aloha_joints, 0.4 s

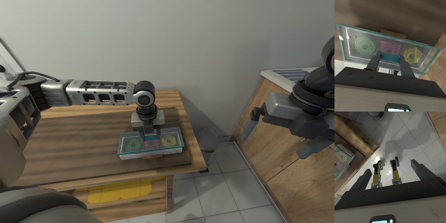R joints 97 40 -82 115 -80 99 -104, 378 -129 1039, 0 0 -100, 0 -100 0, 110. L joints 75 57 -87 119 78 -85 93, 375 218 885, 0 0 -100, 52 -85 0, 49. Torso joints 411. Base. Camera 117 34 1293, 69 30 -66, 40 -92 0
[1.308, 1.000, -1.518, 2.073, 1.365, -1.490, 1.623, 0.45, 1.697, 0.701, -1.430, 1.999, -1.388, 1.731, -1.822, 1.00, 0.411, 0.000, 0.000, 0.000]

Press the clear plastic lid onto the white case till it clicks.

[1.280, 1.000, -1.530, 2.067, 1.335, -1.465, 1.623, 0.35, 1.697, 0.701, -1.430, 2.000, -1.388, 1.731, -1.822, 1.00, 0.412, 0.000, 0.000, 0.000]
